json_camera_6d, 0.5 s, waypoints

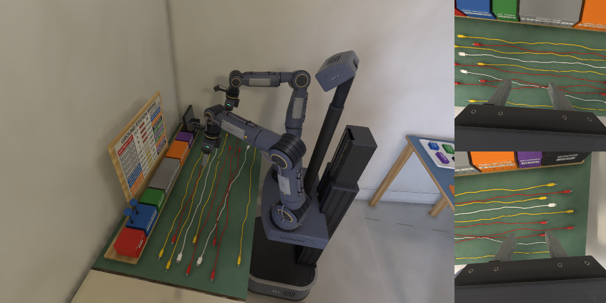R -2 -195 1330, -20 73 66, 18 -63 76, 56. L -89 24 1054, -20 73 66, 18 -63 75, 70. Base. Camera 988, 4 -76 -65
{"right": {"position": [-0.002, -0.195, 1.330], "rotation": [-0.965, -0.264, 0.004, 0.176, -0.631, 0.755], "gripper": 0.056}, "left": {"position": [-0.089, 0.024, 1.054], "rotation": [-0.964, -0.266, 0.003, 0.176, -0.632, 0.755], "gripper": 0.070}, "base": [0.000, 0.000, 0.000]}

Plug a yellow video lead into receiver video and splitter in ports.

{"right": {"position": [-0.139, -0.104, 1.400], "rotation": [-0.877, -0.451, -0.167, 0.179, -0.629, 0.757], "gripper": 0.024}, "left": {"position": [-0.218, 0.152, 1.086], "rotation": [-0.878, -0.448, -0.170, 0.177, -0.633, 0.753], "gripper": 0.024}, "base": [0.000, 0.000, 0.000]}
